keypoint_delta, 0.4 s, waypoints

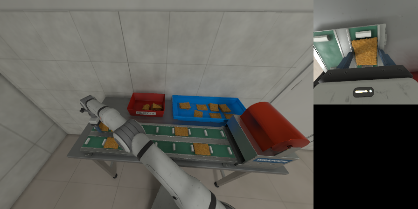R -386 628 440, 1 100 0, 8 0 100, 82. Base. Head 29 44. Camera 686, 0 69 72, 100 0 0

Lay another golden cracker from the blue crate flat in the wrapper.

R514458506501500500501500500 B500500500
